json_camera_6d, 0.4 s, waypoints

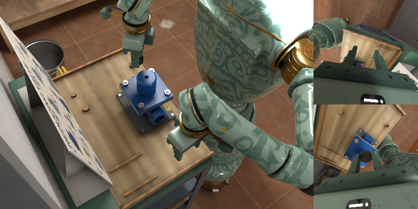R -55 -131 894, -4 53 85, 17 -83 52, 32. L 77 113 805, -4 54 84, -78 51 -36, 50. Base. Camera 898, 4 -53 -84
{"right": {"position": [-0.055, -0.131, 0.894], "rotation": [-0.985, -0.166, 0.056, 0.171, -0.835, 0.524], "gripper": 0.032}, "left": {"position": [0.077, 0.113, 0.805], "rotation": [0.622, 0.670, -0.405, -0.782, 0.508, -0.360], "gripper": 0.050}, "base": [0.000, 0.000, 0.000]}

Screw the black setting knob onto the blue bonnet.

{"right": {"position": [-0.046, -0.105, 0.853], "rotation": [-0.895, 0.357, -0.267, -0.445, -0.766, 0.464], "gripper": 0.023}, "left": {"position": [0.077, 0.113, 0.805], "rotation": [0.622, 0.671, -0.404, -0.782, 0.508, -0.360], "gripper": 0.050}, "base": [0.000, 0.000, 0.000]}
